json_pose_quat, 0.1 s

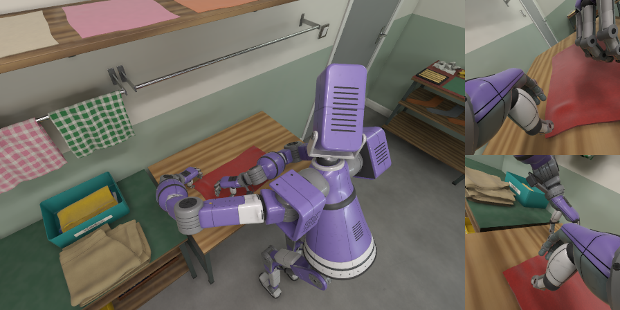R 356 242 97, 5 23 -97, 80 58 18, 41, tips 15 19 124, 21 75 125, 4 75 125, -13 76 122. L 516 302 76, 11 -26 -96, -35 89 -29, 41, tips 15 -19 124, 21 -75 125, 4 -75 126, -13 -75 122. Base. Camera -122 562 1052, 52 -40 -75, -59 -81 2
{"right": {"position": [0.356, 0.242, 0.097], "rotation": [0.032, -0.446, -0.887, -0.115], "gripper": 0.041, "thumb": [0.015, 0.019, 0.124], "index": [0.021, 0.075, 0.125], "middle": [0.004, 0.075, 0.125], "ring": [-0.013, 0.076, 0.122]}, "left": {"position": [0.516, 0.302, 0.076], "rotation": [0.030, -0.184, 0.972, -0.142], "gripper": 0.041, "thumb": [0.015, -0.019, 0.124], "index": [0.021, -0.075, 0.125], "middle": [0.004, -0.075, 0.126], "ring": [-0.013, -0.075, 0.122]}, "base": [0.000, 0.000, 0.000]}

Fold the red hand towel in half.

{"right": {"position": [0.356, 0.248, 0.096], "rotation": [0.033, -0.387, -0.916, -0.096]}, "left": {"position": [0.519, 0.299, 0.076], "rotation": [0.025, -0.158, 0.979, -0.129], "middle": [0.004, -0.074, 0.125]}}
